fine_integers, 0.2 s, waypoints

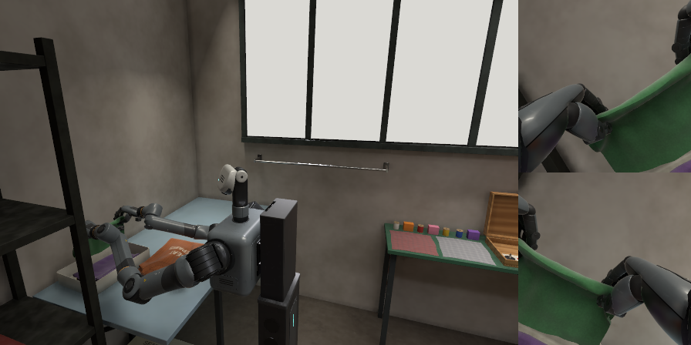R 832 -110 1037, 66 23 -72, 74 -4 67, 1, tips 17 38 122, 24 56 124, 6 56 125, -13 50 120. L 843 77 1040, 67 -10 -74, -74 4 -67, 1, tips 17 -39 122, 24 -57 125, 6 -56 124, -13 -50 119. Base. Camera -398 937 1680, 35 -90 -26, -93 -36 -1
83206,-10977,103691,18136,19054,9433,141,1745,3842,12242,2433,5630,12447,560,5636,12461,-1288,5029,11988,84293,7739,103958,-17450,18857,-7795,58,1736,-3919,12238,2437,-5693,12522,560,-5561,12368,-1291,-5047,11937,0,0,0

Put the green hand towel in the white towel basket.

86671,-10695,101801,17989,19076,9525,0,1950,5580,11559,2341,4423,11952,560,5184,12237,-1338,5028,12009,87817,8018,102070,-17337,18770,-7914,0,1940,-5669,11538,2343,-4351,11991,560,-5064,12146,-1297,-5041,11932,-2,0,0
